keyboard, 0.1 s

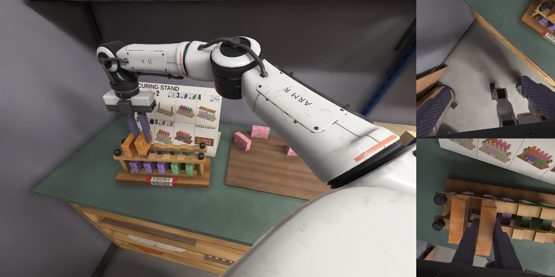R -225 353 422, 0 100 0, 100 0 -6, 24. L -415 129 121, 0 100 0, 81 0 59, 128. Base. Head -36 40. Camera 533, 0 64 77, 100 0 0

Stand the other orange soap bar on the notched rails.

R> f2 x24
